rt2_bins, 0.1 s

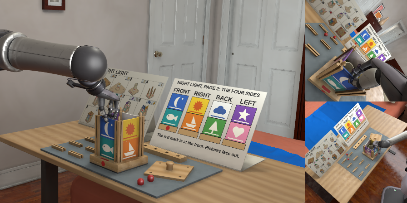R 384 -348 177, 2 -6 -100, 86 -51 5, 1, tips 13 31 104, 21 44 106, 5 46 105, -9 36 48. Base. Camera -929 -908 526, 94 29 -20, 30 -95 4

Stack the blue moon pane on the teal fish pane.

0 128 127 131 128 128 128 238 128 126 128 128 129 128 128 129 128 128 128 128 128 128 128
